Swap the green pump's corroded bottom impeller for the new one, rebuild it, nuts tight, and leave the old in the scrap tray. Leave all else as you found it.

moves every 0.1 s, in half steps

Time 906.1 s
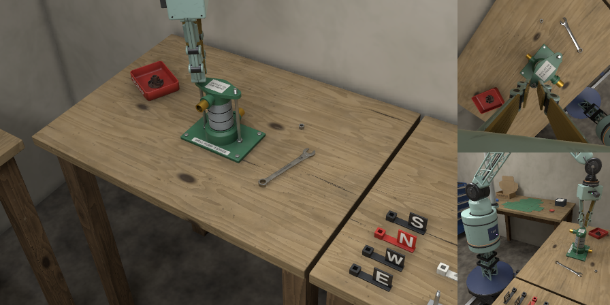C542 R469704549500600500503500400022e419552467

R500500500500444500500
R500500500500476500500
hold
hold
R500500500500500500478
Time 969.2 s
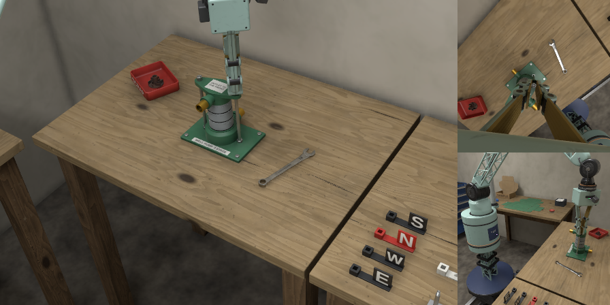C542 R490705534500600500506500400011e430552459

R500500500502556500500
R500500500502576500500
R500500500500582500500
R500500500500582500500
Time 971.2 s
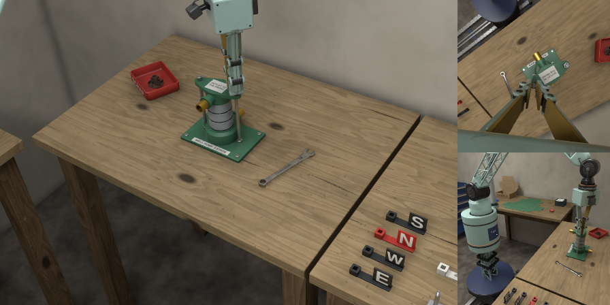C542 R490705534501600499484501599011e430552459

R500500498500582502500
R498500500500582500500
R498500500500582500500
R498500500500582500500
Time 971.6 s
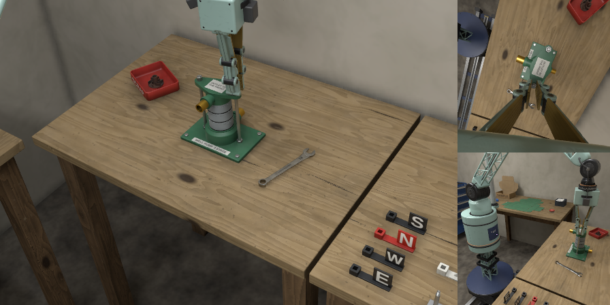C542 R490705534500600499537501593011e430552459

R500500500502582500500
R498500500502580500500
R498500500500580500500
R498500500500582502500
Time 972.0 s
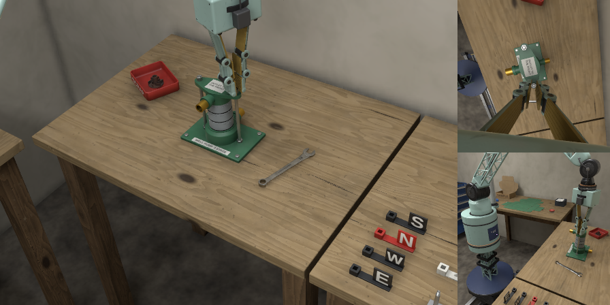C542 R490705534500600499588500548011e430552459

R500500500500582502500
R500500500500582500500
R498500500500582500500
R498500500500582500500
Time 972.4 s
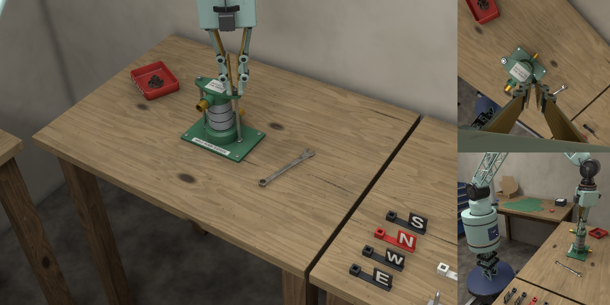C542 R490705534500600500599500487011e431552459

R500500500500580500510
R500500500500554500500
hold
hold
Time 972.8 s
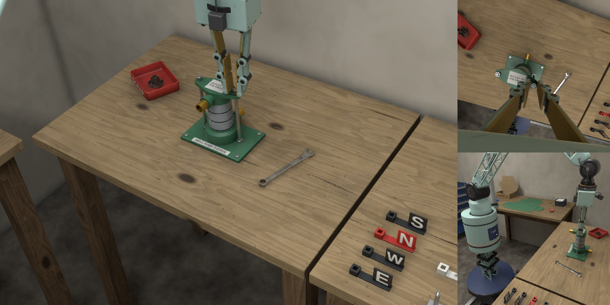C542 R490705534500600500590500457022e431552459

hold
R500500500500472500500
R500500500500438500500
R500500500500420500500
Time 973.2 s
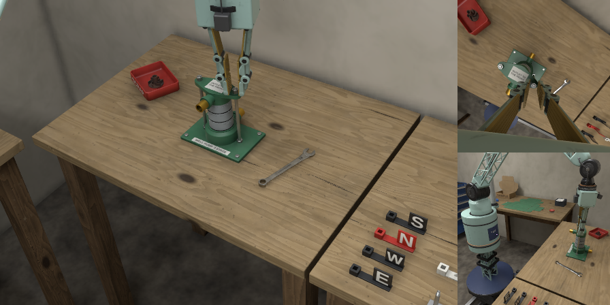C542 R490705534500600500599500485022e431552459

R500500500500418500500
R500500500500418500500
R500500500500418500500
R500500500500418500500
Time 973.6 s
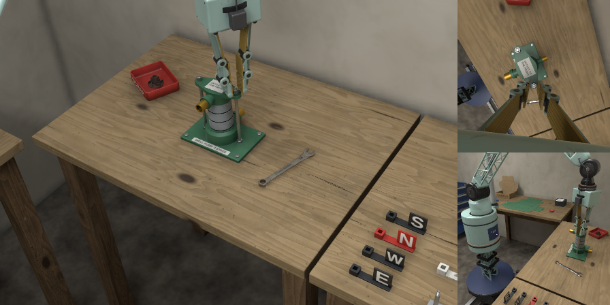C542 R490705534500600500589500546022e431552459

R500500500500418500500
R500500500500418500500
R500500500500420500500
R500500500500420500500
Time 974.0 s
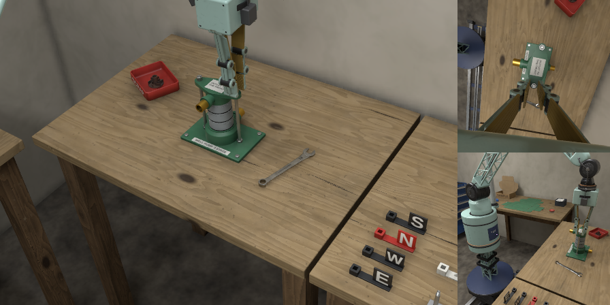C542 R490705534500600500546500589022e430552459

R500500500500418500500
R500500500500418500500
R500500500500418500500
R500500500500418500500
